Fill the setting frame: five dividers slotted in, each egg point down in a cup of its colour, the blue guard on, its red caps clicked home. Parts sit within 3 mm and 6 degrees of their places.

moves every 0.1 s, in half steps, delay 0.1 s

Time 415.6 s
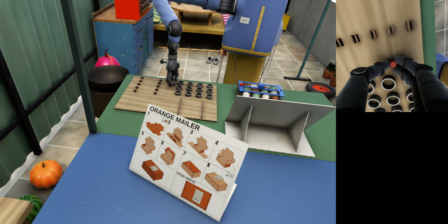C536 R512689592500600500543500590010t500482677i515517678m485513678e477559685

Rm500494500
hold
Rt500503499i500498499m500499499
Rt500504499i500497499m500499498
hold
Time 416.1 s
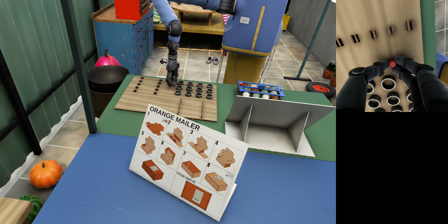C536 R512690592500600500543500590008t500482676i515516678m485510678e477559685

R502490500t500504499m500498499
R502476500t500504499i500496499m500497499
R504452501500498500500t500505498m500496499
R506430501500494500500
R514412498500486500500i500496499e506460511
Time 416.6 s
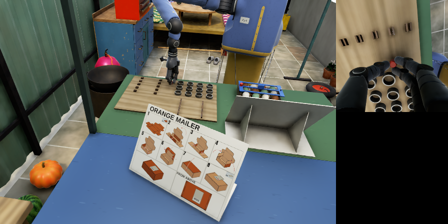C536 R512681592500600499541501591007t500484676i515516678m485510678e477556687

R529402495500476500500e512452502
R551404489500470500500t500505498i500494498m500496498e516450489
R576424485502468500500t500506498m500495498
R595450480502468500500t500507498
R607476478502468500500i500494498
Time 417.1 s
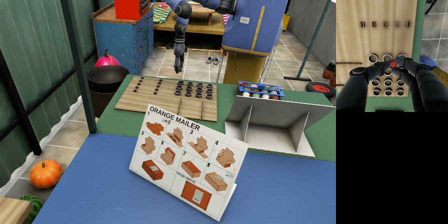C536 R526661589500600500517501599006t500484676i515516678m485509678e482544682

R612490477500468500500e528480432
R614496477500468498500t500505498m500496499e533482427
R613496479500468498500t500504498i500495498m500497499e535484427
R614498477500468498500t500505498i500494498e536492425
R614498477500468500500t500506498m500496498e540492422
